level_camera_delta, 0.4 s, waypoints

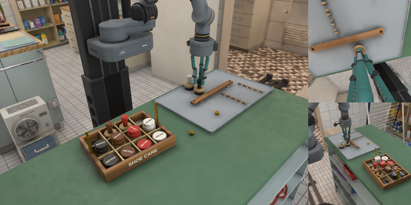R 185 529 1023, 0 100 0, -34 0 -94, 25. Base. Camera 602, -3 53 85, 100 5 0

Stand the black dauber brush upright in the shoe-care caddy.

R479459482500500500497 B500500500
